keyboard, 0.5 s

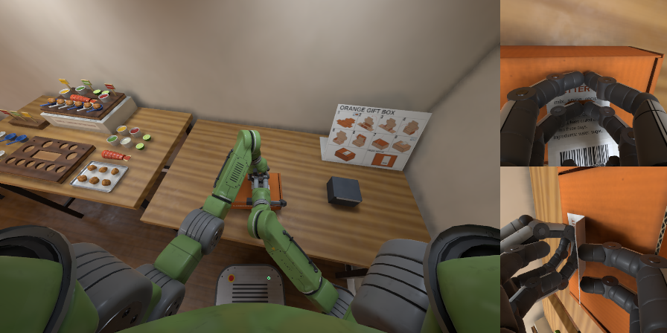R 42 638 342, 2 60 80, -1 80 -60, 26, tips 18 -40 139, 18 3 130, -18 3 130, -18 -32 140. L 46 658 404, 21 98 3, 98 -21 -2, 0, tips 18 7 145, 18 -7 144, -18 -7 144, -18 7 146. Base. Head 0 54. Camera 1612, 0 81 58, 100 0 0

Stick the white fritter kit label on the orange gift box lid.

R> a1 r3 s9 x1 thumb 0 1 -1 L> a1 index 0 8 1 middle 0 15 -1
